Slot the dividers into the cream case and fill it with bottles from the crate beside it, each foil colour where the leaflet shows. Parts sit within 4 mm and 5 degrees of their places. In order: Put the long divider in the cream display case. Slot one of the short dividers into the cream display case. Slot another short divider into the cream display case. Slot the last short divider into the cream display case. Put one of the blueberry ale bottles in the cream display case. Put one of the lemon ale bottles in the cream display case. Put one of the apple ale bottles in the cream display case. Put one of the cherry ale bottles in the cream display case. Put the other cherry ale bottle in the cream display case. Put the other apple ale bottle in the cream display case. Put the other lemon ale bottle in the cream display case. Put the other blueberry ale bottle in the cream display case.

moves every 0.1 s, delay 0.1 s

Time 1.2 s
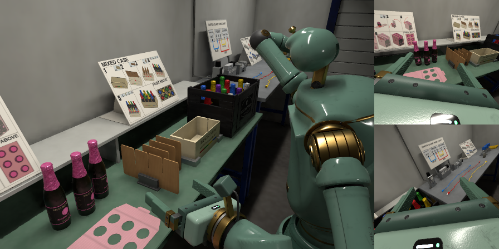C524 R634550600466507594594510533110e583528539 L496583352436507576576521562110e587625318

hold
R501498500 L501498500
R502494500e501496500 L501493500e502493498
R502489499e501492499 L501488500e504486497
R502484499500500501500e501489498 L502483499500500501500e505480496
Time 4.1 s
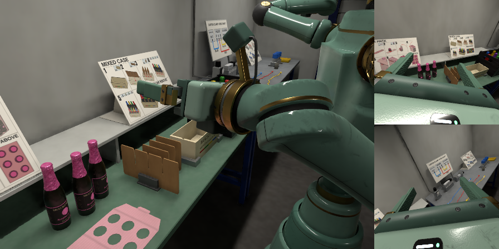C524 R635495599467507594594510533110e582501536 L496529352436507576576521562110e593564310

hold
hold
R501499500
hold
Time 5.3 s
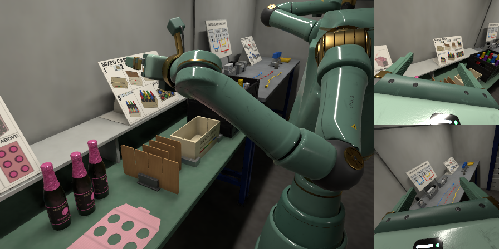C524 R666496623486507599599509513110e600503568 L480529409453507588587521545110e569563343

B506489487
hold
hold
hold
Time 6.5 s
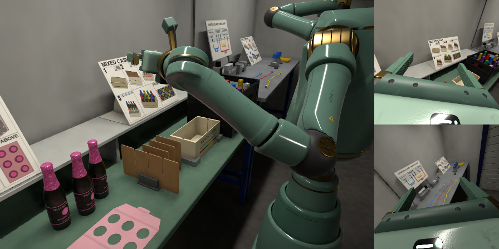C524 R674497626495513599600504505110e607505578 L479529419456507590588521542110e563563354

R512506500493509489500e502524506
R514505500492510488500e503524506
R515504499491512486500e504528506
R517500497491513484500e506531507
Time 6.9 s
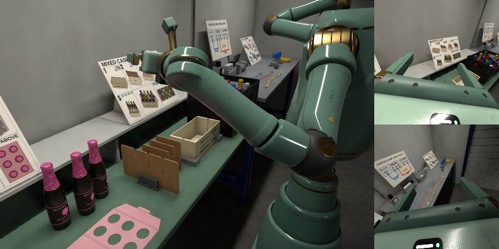C524 R679500626509523597599489493110e608515580 L479529418456507590588521542110e563563354

R517497495492515482500
R517492494493517480500
R515486493494518477500
R512480491495518474500
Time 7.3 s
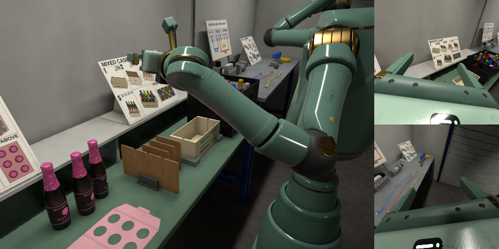C524 R687498624541528587586457473110e611529583 L479529418456507590588521542110e563563354

R506473490497519472500e521542503
R498467490500519470500
R486462491502518466500
R473459491504516463500
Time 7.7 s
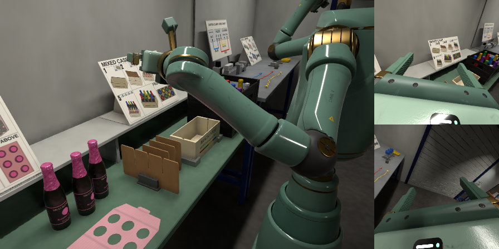C524 R688485619572506569549425455110e619546584 L479529418456507590588521542110e563563354

R458459492506514461500
R442462494508511458500
R425470496509507456500e541533492
R408484497510503453500e543529490
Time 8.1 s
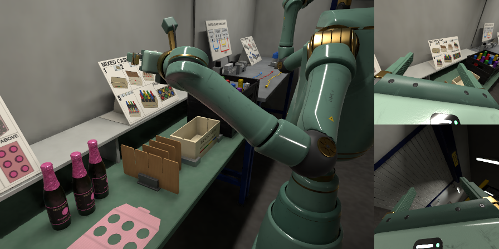C524 R672469616575461554497417445110e634563582 L479529418456507590588521542110e563563354

R394502498510498451500e548526488
R384524498509493449500e551521488
R379550494507490447500e552515487
R365580478509491439500e550509488
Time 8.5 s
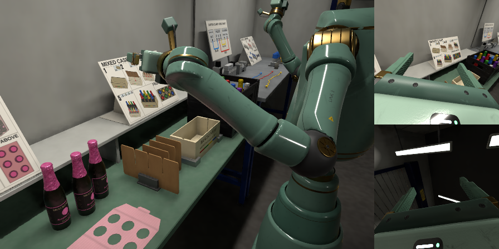C524 R620472615518412545442454432110e653574577 L478529418456507590588521542110e563563354

R360596449521500432500e537501493
R372596425538509433500e516495501
R398583422547511443500
R426568437545507453500
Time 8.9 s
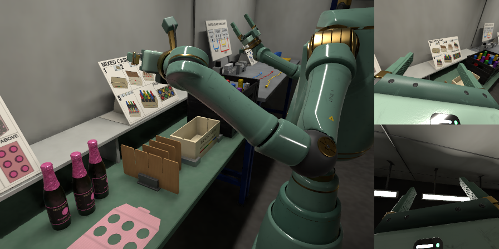C524 R563510592435425515435545439110e666576573 L478529418456507589588521542110e563563354

R449556455538502461500
R466548469532500465500
R478544478528500467500e497478517
R487543485527499469500e497478516
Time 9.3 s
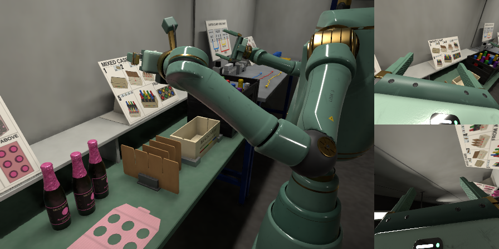C524 R541535574404472491474595481110e664570579 L479529419456507589588521542110e563563354

R495543492527499471500e498478516
R502543499527499472500e499478514
R509541506526500473500e499480512
R515538511525500474500e500481511
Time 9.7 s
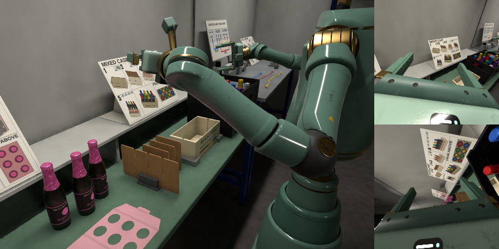C524 R539554572402520489517596520110e663562585 L478529418456507590588521542110e563563354

R519534515524500475500e500482509
R521529519523500477500e500483508
R524524521522500478500e500485507
R526520523521500479500e501488505
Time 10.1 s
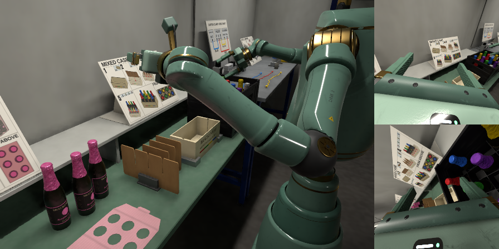C524 R548569578416554504548572550110e664554589 L479529418456507590588521542110e563563354

R526515524520500480500e501487505
R526512523518500482500
R524508522516501484500
R523505521515501485500
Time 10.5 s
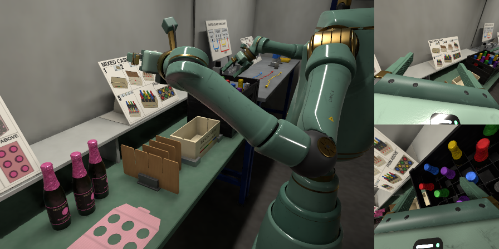C524 R559575589434572523565538566110e665549591 L479529418456507590588521542110e563563354

R521502519513500487500
R519500516511500489500
R516499514509501490500
R513499511507501492500
